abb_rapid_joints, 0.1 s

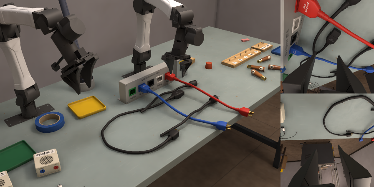R joints 20 -10 98 57 90 0, 362 -190 211, 55 20 -81, -35 94 -1, 52. L joints 3 7 97 72 72 -64, 360 270 115, 4 -30 -95, 93 36 -8, 53. Camera 1220 -617 713, -68 54 -49, 63 78 -3
T_ROB_R: MoveAbsJ [20.2,-10.2,97.7,56.9,90.3,-0.2], vmax, fine, tool0;
T_ROB_R: g_MoveTo 52.2;
T_ROB_L: MoveAbsJ [3.1,7.4,96.9,72.4,72.5,-64.2], vmax, fine, tool0;
T_ROB_L: g_MoveTo 53.2;

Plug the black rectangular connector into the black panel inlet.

T_ROB_L: MoveAbsJ [7.6,7.9,97.2,70.3,75.5,-71.3], vmax, fine, tool0;
